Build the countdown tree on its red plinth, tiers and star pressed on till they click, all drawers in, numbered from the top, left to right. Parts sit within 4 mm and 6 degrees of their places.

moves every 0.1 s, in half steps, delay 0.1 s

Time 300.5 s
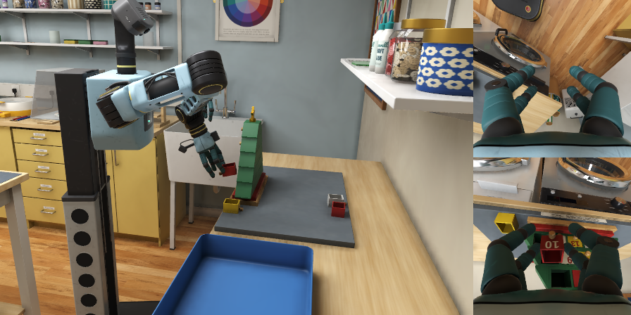C517 R487603554545589498504500600047t518468631i519532631m481526633r481474633e481518490 L466581669499600500463500593050t519533631i519467631m481467631r481533631e397551691

R509502494
R504504491
R504504493501504503500
R508498496500506507500
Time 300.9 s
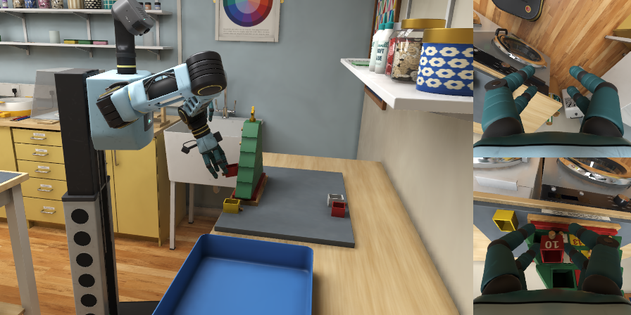C517 R489604553545589498504500600047t518468631i519532631m481526633r481474633e480518489 L466581669499600500463500593050t519533631i519467631m481467631r481533631e397551691

R514492500500512514500
R519486503503518521500
R526484505503520524500
R528484504503520524500
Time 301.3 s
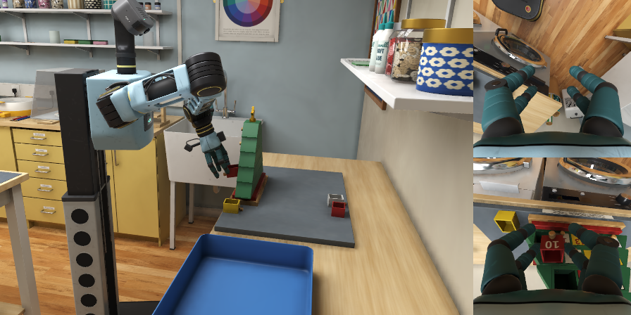C517 R491603553539592496510500600047t518468631i519532631m481526633r481475633e480519488 L466581669499600500463500593050t519533631i519467631m481467631r481533631e397551691

R531486501504516519500
R528490497504512515500
R521494497
hold
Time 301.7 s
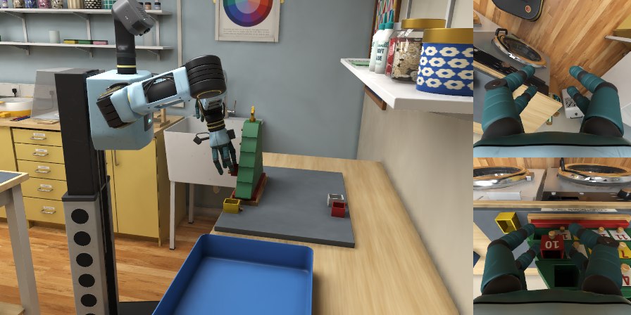C517 R495601554527596495519500598047t518468631i519532631m481526633r481475633e480520486 L466581669499600500463500593050t519533631i519467631m481467631r481533631e397551691

hold
hold
hold
Rm500493499r500507499
Rm500499500r500499500
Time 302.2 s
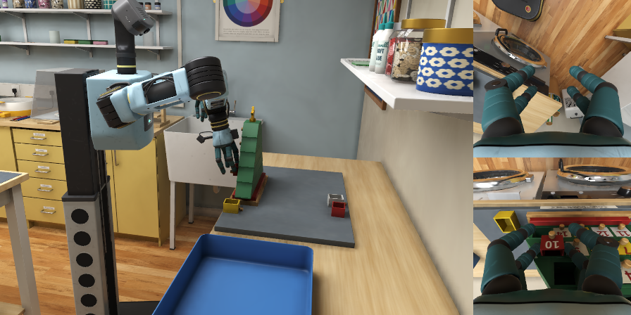C517 R497601554526597495521500598047t518468631i519532631m481526633r481475633e480521485 L466581669499600500463500593050t519533631i519467631m481467631r481533631e397551691

Rt500498500i500502500m500502500r500498500
Rt500495500i500505500m500504499r500496499
Rt500498500i500502500
Rt500501500i500499500
